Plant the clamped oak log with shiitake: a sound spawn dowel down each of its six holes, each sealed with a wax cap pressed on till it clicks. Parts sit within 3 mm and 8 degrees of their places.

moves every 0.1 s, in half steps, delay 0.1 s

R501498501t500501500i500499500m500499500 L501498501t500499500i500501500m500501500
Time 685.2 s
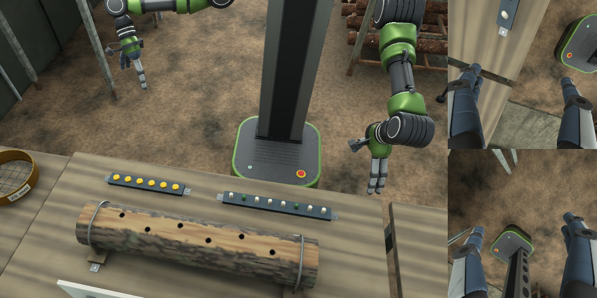C551 R413702499490599493440500580126t500425646i512574647m488574647e492641535 L594702391496600495490505599126t500575645i512426647m488426647e609620459

R504496498t500509500i500491500m500491500 L501500501499498499500t500491500i500509500m500509500
R510492496499500499500t500512500i500488500m500488500 L501500499494492497500t500488500i500512500m500512500
R517486488t500511500i500489500m500489500 L501502496490486493500t500489500i500511500m500511500
R525482482497502497500t500510499i500490499m500490499 L503502491486478489500t500489500i500511500m500511500
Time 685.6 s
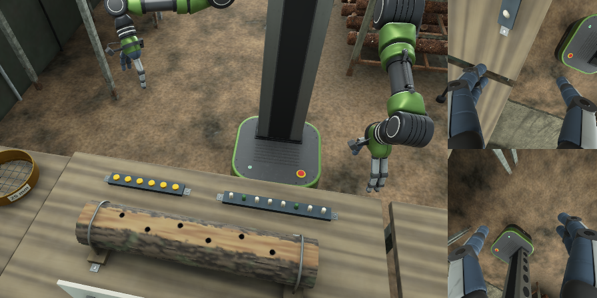C551 R414701498491599492440501580108t500436646i512562647m488562647e493641535 L594702391498600492486507599109t500564646i512438647m488438647e609621460

R532476475497502497500t500511500i500489500m500489500 L503502491483472489500t500489500i500511500m500511500
R535474472494502497500t500511500i500489500m500489500 L504502493481466488500t500489500i500511500m500511500
R538470469494502497500t500512500i500488500m500488500 L504498493479464488500t500489500i500511500m500511500
R539472468494502494500t500511500i500489500m500489500 L503496494479462488500t500489500i500511500m500511500
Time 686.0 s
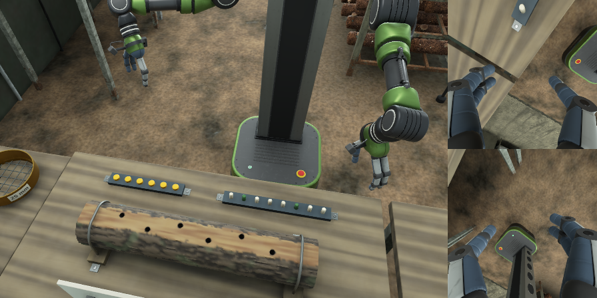C551 R420697493492599490441504581082t500450646i512549647m488549647e497642535 L595702389508598482469520593083t500551646i512450647m488450647e608625466

R539470468496502496500t500511500i500489500m500489500 L500492497479462491500t500489500i500511500m500511500
R538470469496502496500t500511500i500488500m500488500 L500490500479460493500t500489500i500511500m500511500
R538470469496502496500t500512500i500488500m500488500 L499488504480460495500t500489500i500512500m500512500
R539472468494502494500t500512500i500488500m500488500 L499486507482458496500t500488500i500512500m500512500
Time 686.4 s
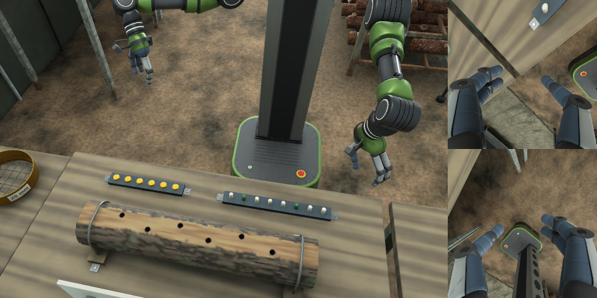C551 R426692487495599488443507582054t500463646i512535647m488535647e501642536 L595701388518595473449533580056t500537646i512464647m488464647e608630473

R539470468493502496500t500512500i500488500m500488500 L499484510482458499500t500488500i500512500m500512500
R539472468493504496500t500513500i500487500m500487500 L497482514482458502500t500487500i500513500m500513500
R539470468t500504499i500498499m500498499 L496480516482460502500t500487500i500513500m500513500
R538470469496502496500t500503499i500497499m500497499 L496478518483460503500t500496499i500503499m500503499
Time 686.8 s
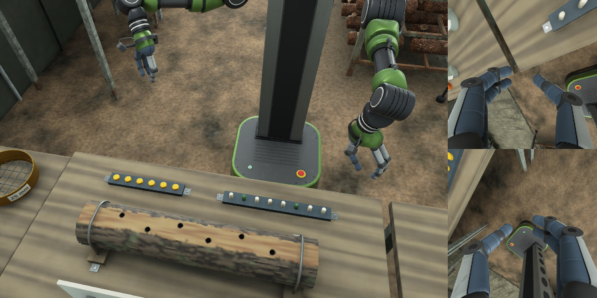C551 R433686480497599484444511582029t500477645i512523646m488523646e504642537 L594697390527591468430541558023t500520646i512480647m488480647e609634481

R539470471496502496500t500505500i500495500m500495500 L493478521485458505500t500496499i500503499m500503499
R539472471494502494500t500504500i500496500m500496500 L492476523486458509500t500497499i500502499m500502499
R539472468494502494500t500504500i500496500m500496500 L489476526486458512500i500503500m500503500
R538470469493502496500 L489474529486458512500
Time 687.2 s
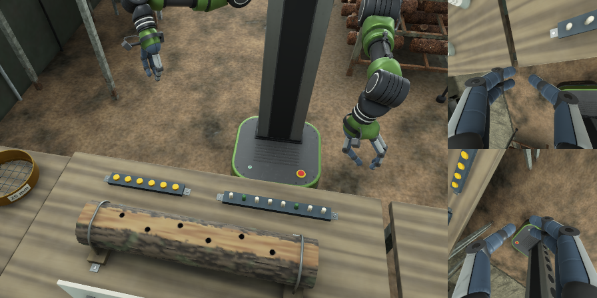C551 R440681474500598482446515583021t500481645i512519646m488519646e506642538 L592693394530590468415541534018t500518645i512482646m488482646e610637489

R539470468494502497500 L489472531488458513500t500499500i500502500m500502500
R539470468496502496500t500502500 L488470533488460516500t500499500i500501500m500501500
R539470468496502496500i500499500m500499500 L485470533489460517500t500499500
R538472469494502494500 L484470534489460520500
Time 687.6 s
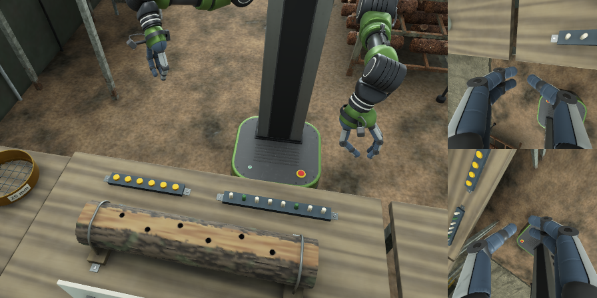C551 R446677469501598479447518583018t500483645i512518646m488518646e508642539 L590689399530590469407535512016t500517645i512483646m488483646e611639497

R538472469493502496500t500499500 L481468534491462521500t500499500i500501500m500501500
R538472469493504496500 L480466539492462523500
R539470468 L478464540493464524500t500499500
R538470469496502496500 L478462540492464526500t500501500
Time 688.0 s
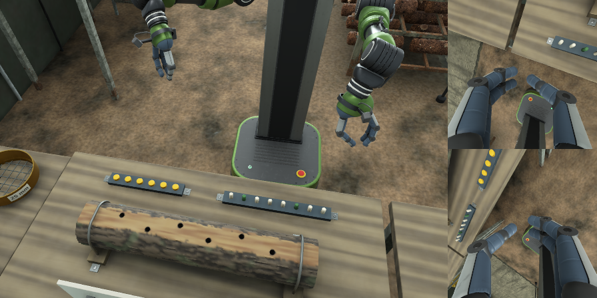C551 R452672463503597476449522583018t500482645i512517646m488517646e510642540 L587683405525592471403522488014t500516645i512484646m488484646e613641505

R538470469496502496500 L478462540493464527500
R538472469494502494500 L475460540495466528500
R539470468494502494500 L474458542496466530500
R540470469494502494500 L473456543498468531500
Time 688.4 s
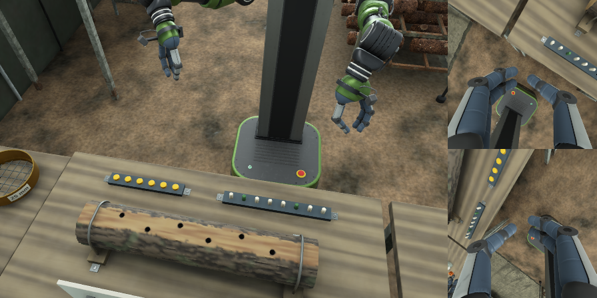C551 R459667457505596474451526583018t500482645i512517646m488517646e510642540 L582676412515595472406505467015t500517645i512484646m488484646e615642514

R539470468494502497500 L471454544498470534500
R538472469494502497500 L470450543498472534500
R538472469496502496500 L470446543499472535500
R538470469494502494500 L471444544499472535500
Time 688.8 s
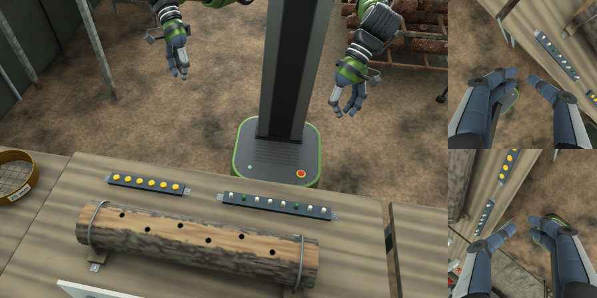C551 R466661450507595471453529583018t500482645i512517646m488517646e510642541 L576667420498596473415484449015t500517645i512484646m488484646e617642521

R536472471494502494500 L473446543499476535500
R532476475496502496500 L474450539499480533500
R525480480497502497500 L478458532501486525500
R519484485 L485468524500490520500
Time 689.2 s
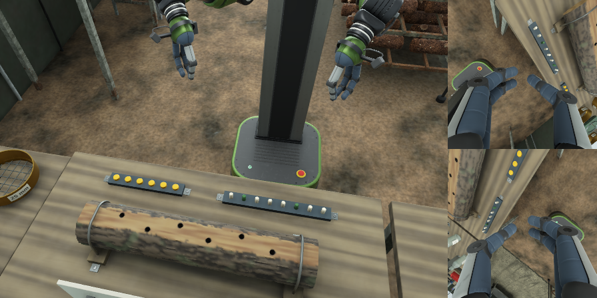C551 R471658446509594468454532583018t500482645i512517646m488517646e509642540 L571659426485595472425471440015t500517645i512484646m488484646e620642528

R513490493 L492478514502494513500
R506496497497500500500 L497490509502496507500
R503498500
hold
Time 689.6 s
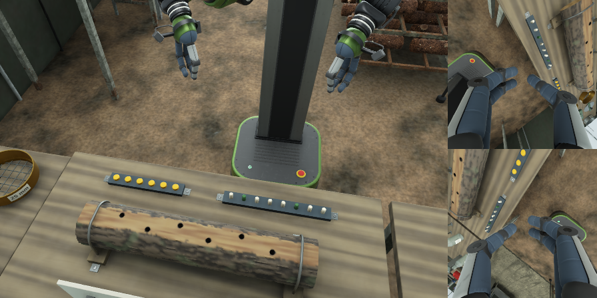C551 R472657445509594467454533583018t500482645i512517646m488517646e509642540 L570657428480594473429467438015t500517645i512484646m488484646e620642530

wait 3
R502498504
L502498504
hold
hold
L501500501
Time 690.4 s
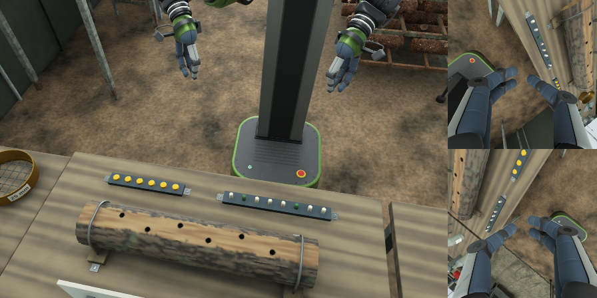C551 R472657445509594467454533583018t500482645i512517646m488517646e509642540 L570656428480594472429467438015t500517645i512484646m488484646e620642530

L501500501
hold
B503498500
B510493499
B519485498
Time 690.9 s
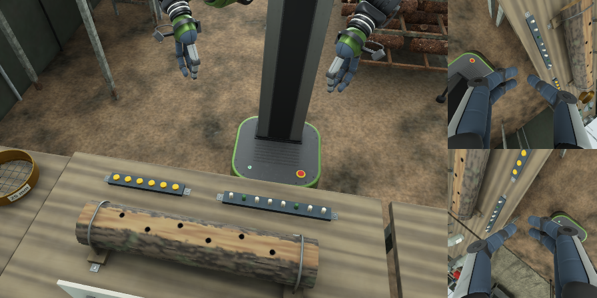C551 R471656444508594467454533583018t500482645i512517646m488517646e508642539 L569656426480594472429466438015t500517645i512484646m488484646e619642528

B529478497
B537472496
B544467496
B548463496
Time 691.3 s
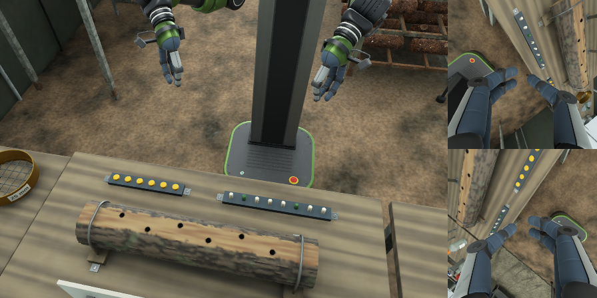C551 R456656432508594467455533583018t500482645i512517646m488517646e494642527 L554656414480594473428467439015t500517645i512484646m488484646e605642515

B551461495
B552460495
B551461495
B547464495
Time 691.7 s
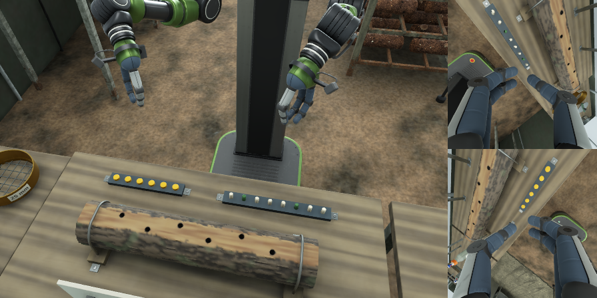C551 R430657412508594467457533584018t500482645i512517646m488517646e473642509 L528657392480594473427467440015t500517645i512484646m488484646e583642496

B542468495
B536472496
B529478498
B520485498
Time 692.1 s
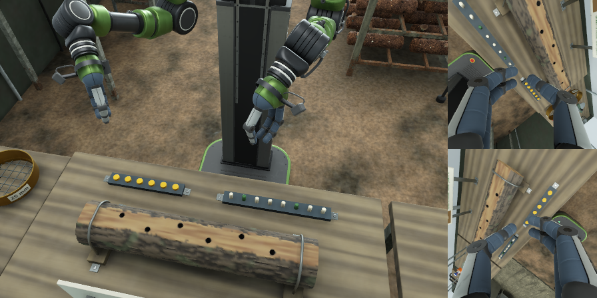C551 R415657401508594467458533584018t500482645i512517646m488517646e457642496 L512657380480594473427467440015t500517645i512484646m488484646e568641482

B510493499
hold
hold
hold
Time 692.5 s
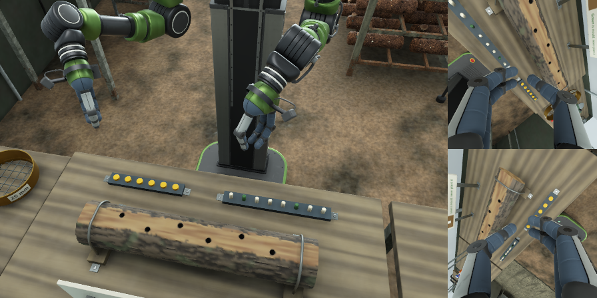C551 R415656401508594467458533584018t500482645i512517646m488517646e455642495 L512656380479594473427467441015t500517645i512484646m488484646e566641480

hold
hold
hold
hold
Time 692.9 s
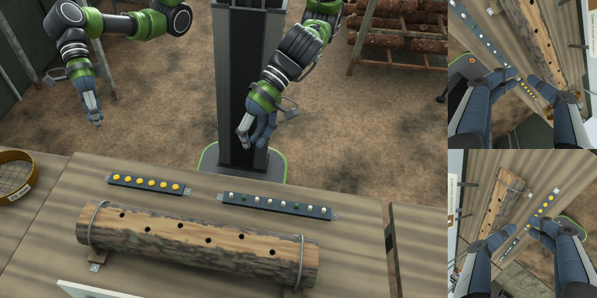C551 R414657400508594467458533584018t500482645i512517646m488517646e455642494 L511657379479594473427467440015t500517645i512484646m488484646e566642479

hold
hold
R503498503 L503500503
R501506501e499508499 L501506501e500508497
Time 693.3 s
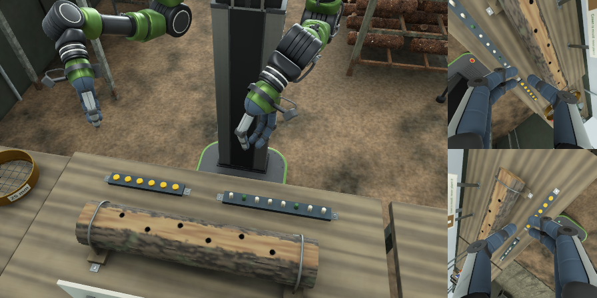C551 R414657400508594467458533584018t500482645i512517646m488517646e455642494 L511657379479594473427467441015t500517645i512484646m488484646e566641480

R500520500e499520499 L500520500e500520497
R500536500e500536500 L500536500e500536500
R501550501e501546501 L501550501e501546501
R503560503e503552503 L501560501e502550504
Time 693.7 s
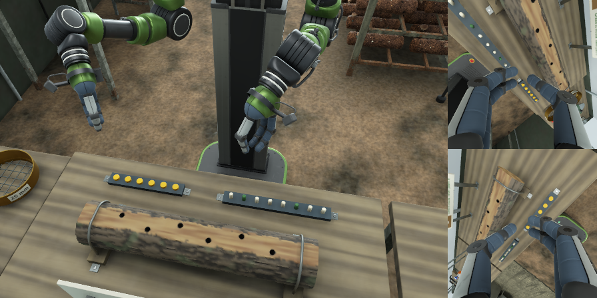C551 R414664400508594467458533584018t500482645i512517646m488517646e455647494 L511664379479594473427467440015t500517645i512484646m488484646e565646480

R502558504e503552503 L502558504e500552503
R500556503e501552501 L502556504e501552501
R500552503e500552500 L500552503e500552500
R501550501e500552500 L501550501e499552499
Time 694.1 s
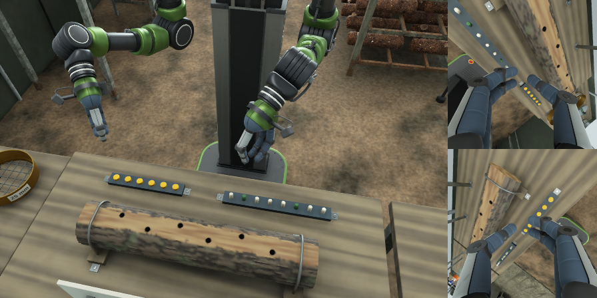C551 R414674400508594467458533584018t500482645i512517646m488517646e455656495 L511674379479594473427467441015t500517645i512484646m488484646e566656480

R501548501e499552499 L500550500e499552499
R501548501e499552499 L501548501e499552499
R500550503e500552500 L500550503e500552500
R500550503e500552500 L500550503e500552500
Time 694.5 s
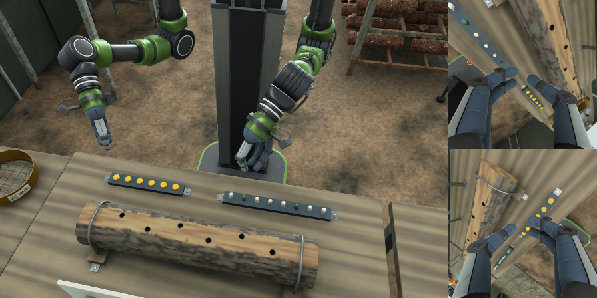C551 R414683400508594467458533584018t500482645i512517646m488517646e455665495 L511683379479594473427467441015t500517645i512484646m488484646e566665480

R501550501e500552500 L501550501e500552500
R501548501e499552499 L501548501e499552499
R501544501e497552497 L501544501e498552496
R501534501e496550496 L501534501e497550494
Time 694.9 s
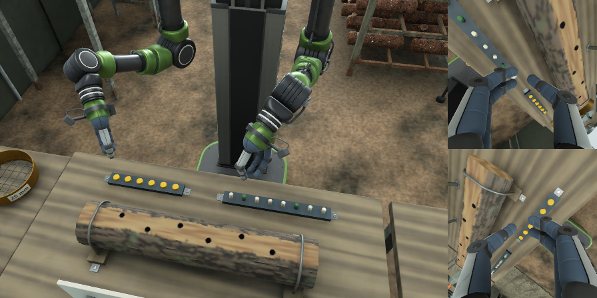C551 R414690400508594467458533584018t500482645i512517646m488517646e455675494 L511690379479594473427467440015t500517645i512484646m488484646e566674480

R501520501e496534496 L501520501e498534496
hold
hold
hold
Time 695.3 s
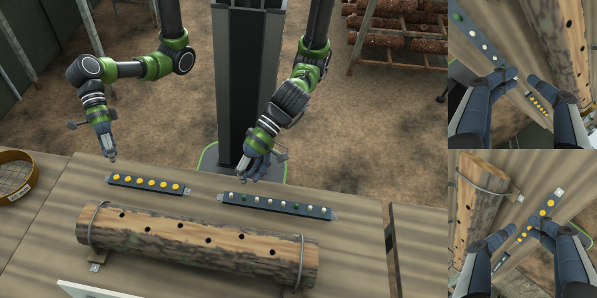C551 R414693400508594467458533584018t500482645i512517646m488517646e455679494 L511693379479594473427467441015t500517645i512484646m488484646e565678479

L488504516
L472512529501502501500
L460542539503502503500
L456574543503502503500
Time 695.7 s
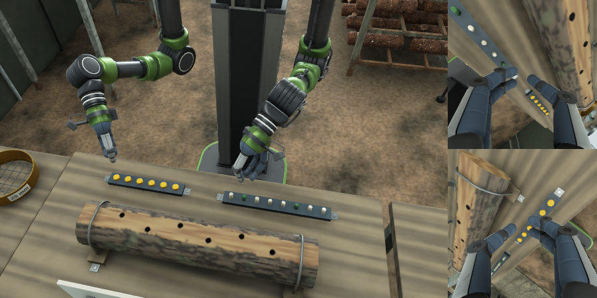C551 R414693400508594467458533584018t500482645i512517646m488517646e455679494 L507695383479594474427467441015t500517645i512484646m488484646e567678481

L460602539503502503500
L470612532503502503500
L482604522503502503500
L490586513503502503500
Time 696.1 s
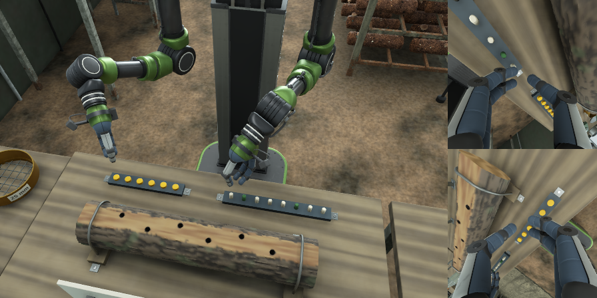C551 R414693400508594467458533584018t500482645i512517646m488517646e455679494 L501716389477594477426467441015t500517645i512484646m488484646e571677486

L496564507503502503500
L499544504503502503500
L501526501503502503500
L501514501503502503500
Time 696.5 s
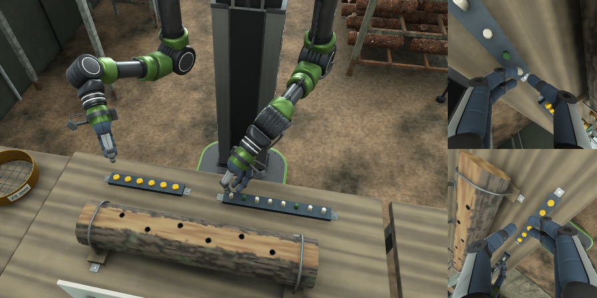C551 R414693400508594467458533584018t500482645i512517646m488517646e455679494 L501723389475594479426467441015t500517645i512484646m488484646e571677486

hold
L501502501501500501500
hold
hold
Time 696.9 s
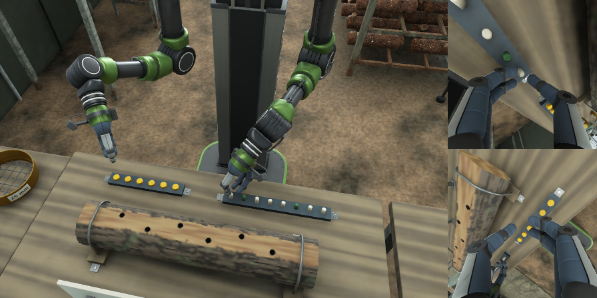C551 R414693400508594467458533584018t500482645i512517646m488517646e455679494 L501724389475595480426467441015t500517645i512484646m488484646e571677486

L497508500
L494518497
L493524496
L494522497
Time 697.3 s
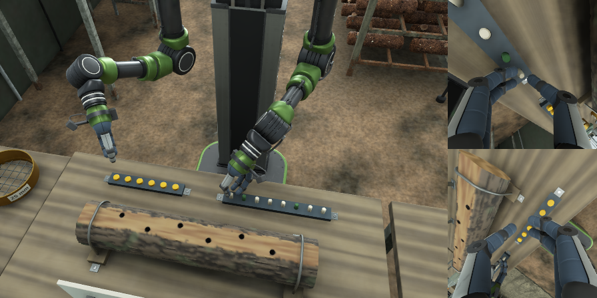C551 R414693400508594467458533584018t500482645i512517646m488517646e455679494 L500727389475595480426468441015t500517645i512484646m488484646e571677485

L497516497
L499510499
hold
hold
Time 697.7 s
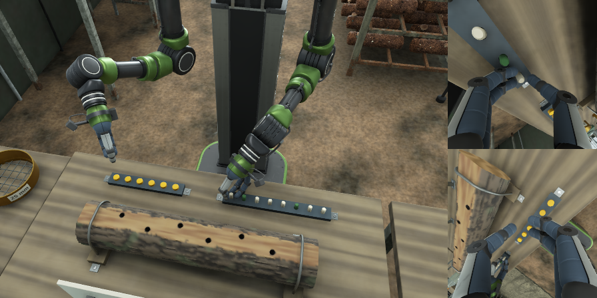C551 R414693400508594467458533584018t500482645i512517646m488517646e455679494 L499729388475595480426467441015t500517645i512484646m488484646e570677484

hold
Lt500496500i500504500m500504500
hold
Li500504500m500504500
L500500503t500496500i500504500m500504500
R500498503 Li500504500m500504500
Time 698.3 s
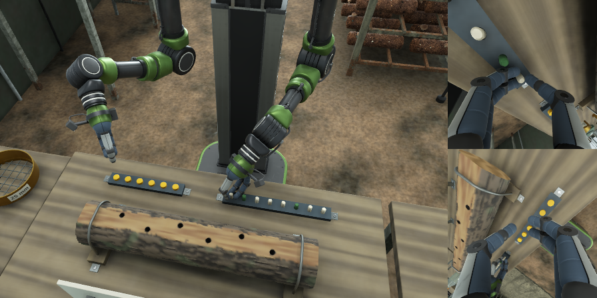C551 R414693400508594467458533584018t500482645i512517646m488517646e455679494 L499729388475595480426467441007t500513645i512488646m488488646e570677484

Lt500496500i500504500m500504500
Lt500501500i500502500m500499500
Lt500499499i500501499m500501499
hold
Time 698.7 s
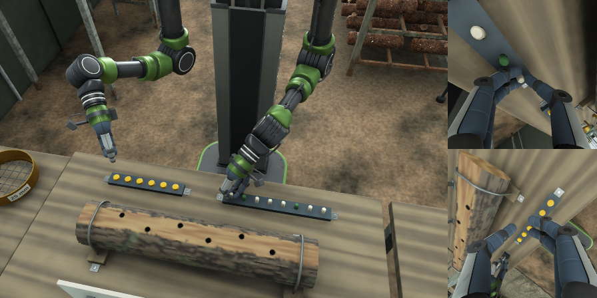C551 R414693400508594467458533584018t500482645i512517646m488517646e455679494 L499729388475595480426467441004t500512645i512491647m488490646e570677484

Lt500497500
Lt500498500i500501500
L501498501
hold
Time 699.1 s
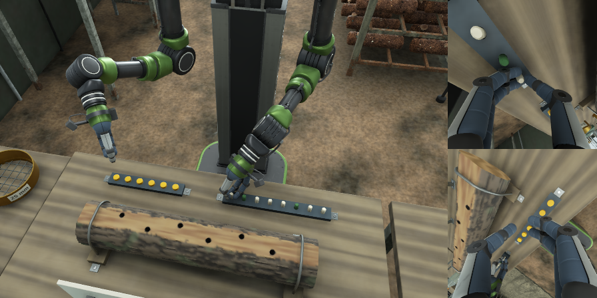C551 R414693400508594467458533584018t500482645i512517646m488517646e455679494 L499729388475595480426467441003t500511645i512490646m488490646e570677484

hold
R497498506504500501500 L501488501
R490498510511502503500 L501474501
R483508514514502503500 L497454500500502500500
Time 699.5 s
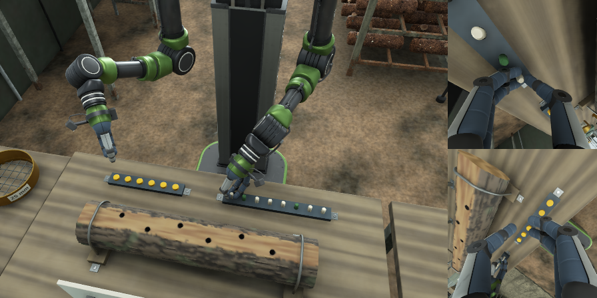C551 R414693401507595469458531585018t500482645i512517646m488517646e454679493 L499727388474595480426467441003t500511645i512490646m488490646e570677484

R481522517517504502500 L491438497500506500500
R481534517516504504500 L476418491500510500500
R483538517516504504500 L457404484500512500500
R486542514513504504500 L436402474499514499500
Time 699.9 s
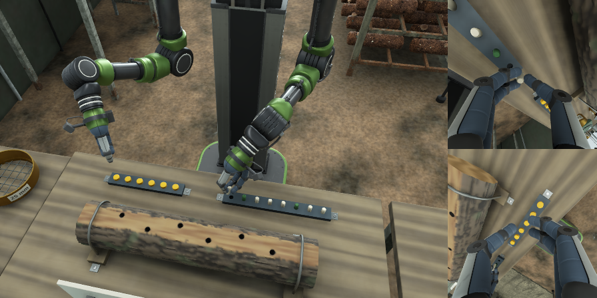C551 R410698404505598479459522589018t500482645i512517646m488517646e453679492 L496715386474595481423467445003t500510645i512490646m488490646e568678480

R488544513510504501500 L421408466499516499500
R489544512 L407420461499516499500
R490544510503504500500 L402430458499516499500
R492544509 L394442457497516500500
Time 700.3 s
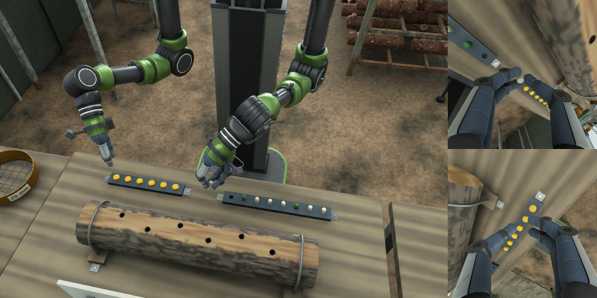C551 R408707406504598483461517591018t500482645i512517646m488517646e454679493 L478699379473595483418468453003t500510645i512490646m488490646e558679465

R493546507500504500500 L392450454496516499500
R496546507500504500500 L389458454496516499500
R497546506500504500500 L387464453494514497500
R499546504500504500500 L384472453497514497500
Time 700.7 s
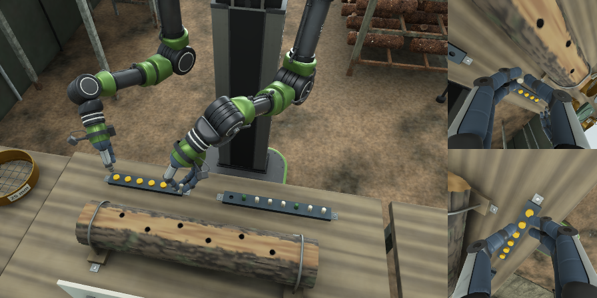C551 R407715406504599483463517591018t500482645i512517646m488517646e455679494 L461692372473595483414468461003t500510645i512490646m488490646e544675449

R499544504503504500500 L383478452498516496500
R500540503507504501500 L383484452503516491500
R501532501513502504500 L386490451507516484500
R501522499516502504500 L397500457510514481500
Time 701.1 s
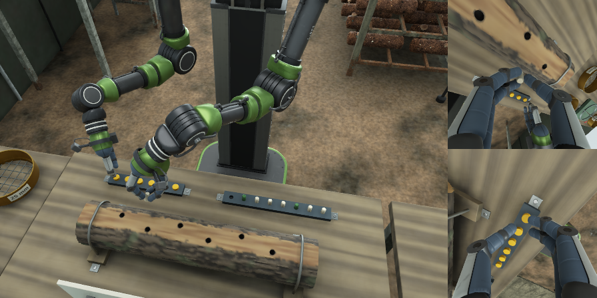C551 R406722407503599487465513593018t500482645i512517646m488517646e456679495 L440690363477596487409474469003t500510645i512490646m488490646e527665435

R503514500517502505500 L414508462512512481500
R503508500517502505500 L440516473514508483500
R503502500516500504500 L463518484514506483500
R503500500511500503500 L483516495508504489500
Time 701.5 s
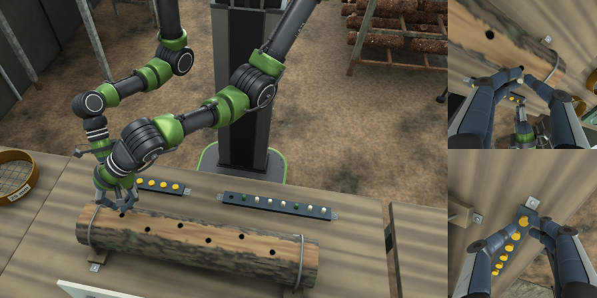C551 R406724407500600497466503594018t500482645i512517646m488517646e453679492 L427693358488599496405487473003t500510645i512490646m488490646e513652424

L496510499
hold
hold
hold
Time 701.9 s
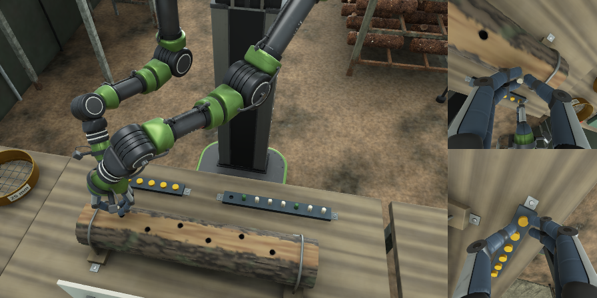C551 R406725407500600500466500594018t500482645i512517646m488517646e453679491 L426694357490600497404490474003t500510645i512490646m488490646e511649422

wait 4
R503498500
hold
hold
R501498501
hold
R501504501 L501502501503500494500
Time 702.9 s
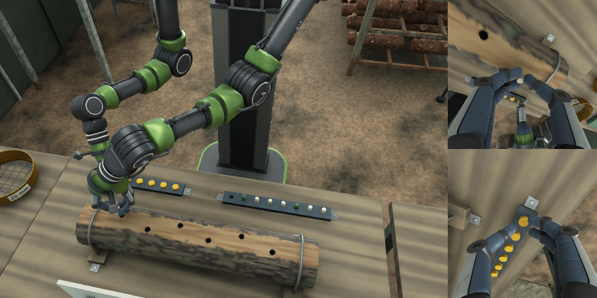C551 R406725406500600500466500594018t500482645i512517646m488517646e453679491 L426694357490599497404490474003t500510645i512490646m488490646e511650422

R504514501 L501512501505502486500
R504522501 L500518503505502483500
R504524501500498500500 L500522503
R501520501 L501520501
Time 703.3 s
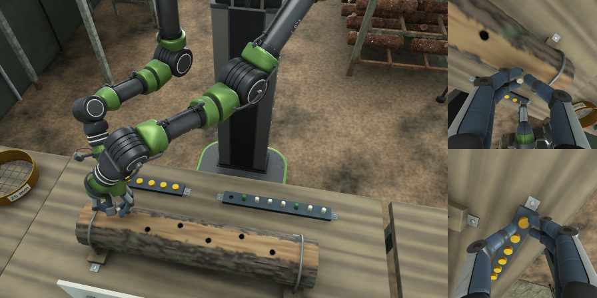C551 R406728406500600500465500594018t500482645i512517646m488517646e453679492 L426697357498600500403498474003t500510645i512490646m488490646e508645420

R501514501 L503516503
L503510503500500500500
hold
hold
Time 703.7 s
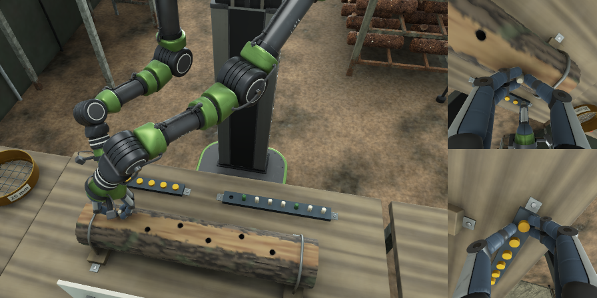C551 R406730406500600500465500594018t500482645i512517646m488517646e453679492 L426700357499600500403499474003t500510645i512490646m488490646e508645420

hold
hold
hold
hold
L504496501
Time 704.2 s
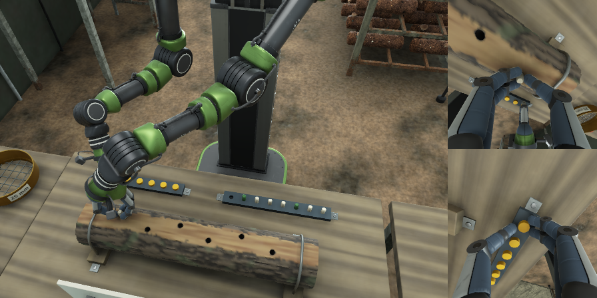C551 R406730406500600500465500594018t500482645i512517646m488517646e453679492 L426700357499600500403499474003t500510645i512490646m488490646e508645420

hold
hold
hold
Rt500504500i500496500m500496500 Lm500501500
Lt500501500i500499500m500499501
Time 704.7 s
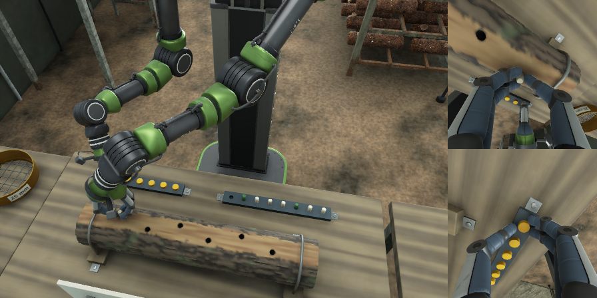C551 R406730406500600500465500594017t500482645i512517646m488517646e453679492 L426699357499600500403499474003t500510645i512490646m488490646e508645420

Rt500504500i500496500m500496500 Lt500504500i500496500m500496501
Ri500496500m500495500 Lt500506500i500494500m500494500
Rt500499500i500496500m500501500 Lm500495500
Ri500495500m500501500
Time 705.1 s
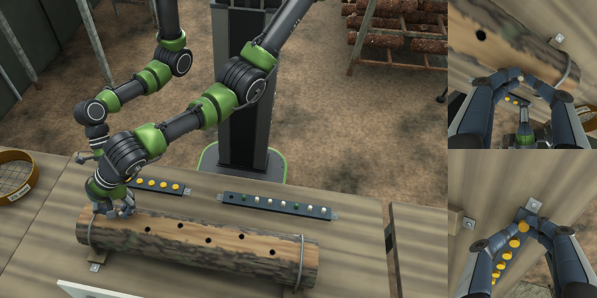C551 R406730406500600500465500594011t500484646i512513647m488514647e453679492 L426699357499600500403499474012t500515645i512486646m488486646e508645420

Rt500502499i500499499m500498499
Rt500506498i500499499m500495499 Lt500501500
Rt500505499 L501496501
R501488501m500497499 L501488501
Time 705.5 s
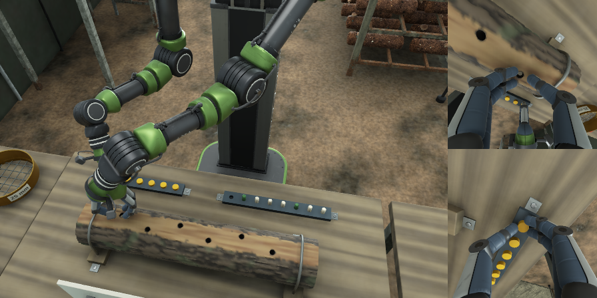C551 R406730406500600500465500594010t500485645i512512646m488514647e453679492 L426699357499600500403499474015t500517645i512484646m488484647e508645420

R503476503497500500500i500498499 L506478503499500501500
R503462503490500502500 L521468507495496509500
R504452501479500502500 L544466515488494516500
R507438496472498503500 L580472527485490522500
